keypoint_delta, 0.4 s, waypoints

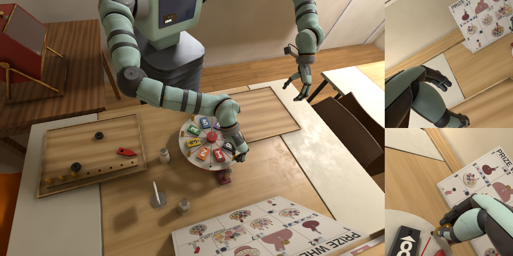R 201 607 289, 2 100 -6, 61 -6 -79, 4, tips 13 31 105, 18 47 106, 4 49 106. L 436 513 530, -27 96 -12, -40 1 92, 57, tips 13 -4 104, 18 -74 105, 4 -74 105. Base. Camera 706, 5 83 55, 100 -7 0

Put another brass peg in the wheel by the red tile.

R497502496508500503503501510t501512496i499492497m500496498 L500500500498500504502500496t500500500i500500500m500500500
